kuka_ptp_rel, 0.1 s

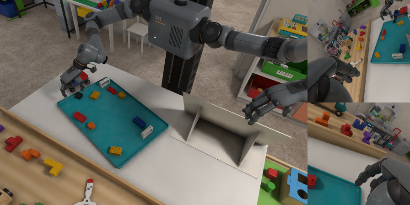R joints 36 59 -48 115 29 -83 83, 595 -231 847, 2 1 -100, 91 -41 1, 47, tips 16 3 123, 27 88 125, 6 44 75, -13 40 66. L joints 41 99 -7 68 122 -104 -51, 462 559 1162, 0 0 -100, -62 78 0, 96, tips 17 13 122, 29 -106 123, 6 -107 125, -18 -107 121. Torso joints 578. Base. Camera 1008 502 1607, -59 -36 -72, -59 80 8

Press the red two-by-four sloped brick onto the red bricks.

R: PTP_REL {A1 1.36, A2 -2.60, A3 -0.71, A4 -1.85, A5 -0.84, A6 -3.54, A7 3.07}
